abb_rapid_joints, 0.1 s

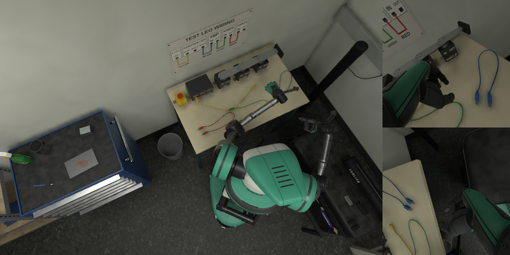R joints 31 28 -9 110 51 -100 119, 522 -156 132, 24 86 -45, 22 -50 -84, 12, tips 15 27 125, 15 67 126, 7 43 74, -10 40 66, -21 39 59. L joints 57 2 -34 81 -6 -99 72, 640 72 152, 20 -13 -97, -75 -66 -7, 12, tips 15 -28 125, 15 -66 125, 6 -44 74, -10 -40 66, -22 -39 59. Torso joints 274. Base. Camera -218 203 1620, 27 18 -95, 40 -92 -6
T_ROB_R: MoveAbsJ [30.7,27.5,-8.9,110.0,51.4,-100.1,119.2], vmax, fine, tool0;
T_ROB_R: g_MoveTo 12.4;
T_ROB_R: Set_thumb [14.7,27.4,124.8];
T_ROB_R: Set_index [15.3,66.5,125.7];
T_ROB_R: Set_middle [6.7,43.1,73.6];
T_ROB_R: Set_ring [-9.8,40.4,65.9];
T_ROB_R: Set_little [-21.3,39.0,59.5];
T_ROB_L: MoveAbsJ [56.7,2.0,-34.3,80.8,-6.4,-99.0,71.5], vmax, fine, tool0;
T_ROB_L: g_MoveTo 12.4;
T_ROB_L: Set_thumb [15.4,-27.6,124.7];
T_ROB_L: Set_index [15.0,-66.3,125.4];
T_ROB_L: Set_middle [6.1,-43.6,74.3];
T_ROB_L: Set_ring [-9.7,-39.7,66.0];
T_ROB_L: Set_little [-21.6,-38.8,59.4];
Set_torso [274.3];
Set_base [0.0,0.0,0.0];

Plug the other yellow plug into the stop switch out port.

T_ROB_R: g_MoveTo 12.7;
T_ROB_R: Set_thumb [15.0,28.0,124.5];
T_ROB_R: Set_index [15.7,66.2,125.7];
T_ROB_R: Set_middle [6.7,43.2,73.8];
T_ROB_R: Set_ring [-9.9,40.5,66.0];
T_ROB_R: Set_little [-21.0,39.0,59.5];
T_ROB_L: MoveAbsJ [55.6,-0.9,-36.7,79.0,-5.4,-95.5,69.9], vmax, fine, tool0;
T_ROB_L: g_MoveTo 12.5;
T_ROB_L: Set_thumb [15.3,-27.6,124.7];
T_ROB_L: Set_index [15.6,-66.4,125.8];
T_ROB_L: Set_middle [5.9,-43.6,74.9];
T_ROB_L: Set_ring [-9.8,-39.7,65.9];
T_ROB_L: Set_little [-20.7,-38.4,59.9];
